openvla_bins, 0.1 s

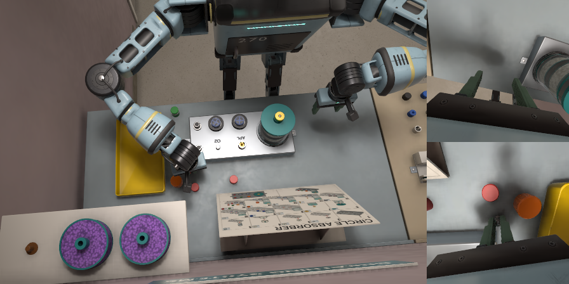R -79 103 1136, 2 31 95, -97 25 -6, 12. L 378 -111 1079, 2 30 95, -99 12 -1, 65. Base. Camera 1133, -2 -31 -95

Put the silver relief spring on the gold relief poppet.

129 126 122 128 128 128 17 128 128 128 128 128 128 152 128 128 128
